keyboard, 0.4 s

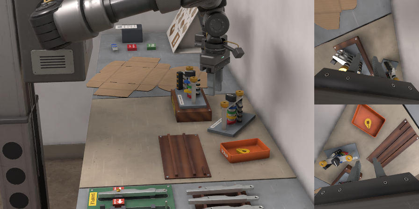R 167 552 1506, 1 100 0, -53 1 -85, 36. L 186 585 1845, 0 100 0, 86 0 -52, 35. Base. Camera 730, -1 37 93, 100 2 0

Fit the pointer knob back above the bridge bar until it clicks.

R> a6 r4 s10
